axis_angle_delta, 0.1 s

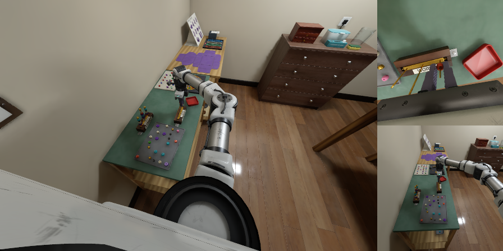R 861 231 78, 0 0 -100, 100 0 0, 15. Base. Camera 243 19 662, 60 16 -79, 25 -97 0

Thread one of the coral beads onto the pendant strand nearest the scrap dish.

position: 0.0 -0.1 -1.8; gripper: 2.5
base: 0.0 0.0 0.0
